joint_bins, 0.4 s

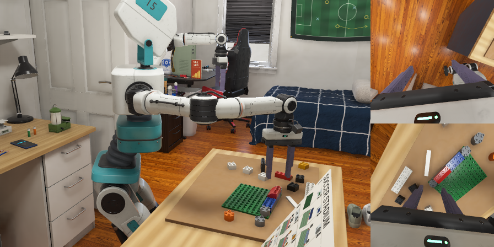R joints 97 53 -98 73 -85 89 -73, 541 -394 91, 0 0 -100, -100 -4 0, 60. L joints -34 132 37 79 124 -92 15, 478 402 267, 0 0 -100, 0 -100 0, 128. Torso joints 308. Base. Camera 87 -1510 610, 10 96 -28, 99 -10 1

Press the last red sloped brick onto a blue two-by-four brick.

127 111 125 118 131 125 223 120 127 127 128 129 128 129 128 255 130 128 128 128
